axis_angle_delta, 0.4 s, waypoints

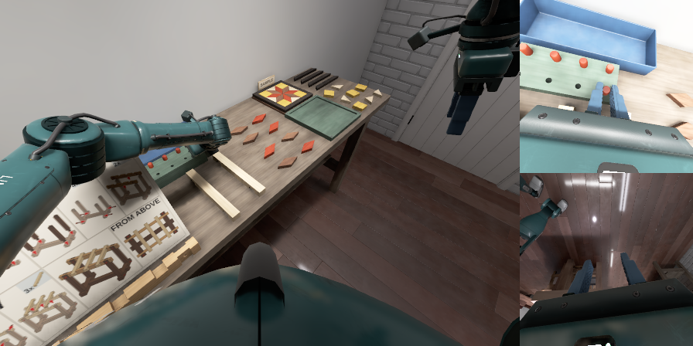R 438 -353 1129, -13 -22 -97, 86 -52 0, 51. L 662 212 863, 50 50 -71, 71 -71 0, 14. Base. Head 0 48. Camera 108 0 1350, 67 0 -74, 0 -100 0

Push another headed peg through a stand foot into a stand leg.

right position: 0.1 0.1 -0.1
left position: 0.0 0.0 0.4; rotation: -0.27 0.28 0.92 0.7; gripper: 0.0
base: 0.0 0.0 0.0
head: -0.1 -0.1
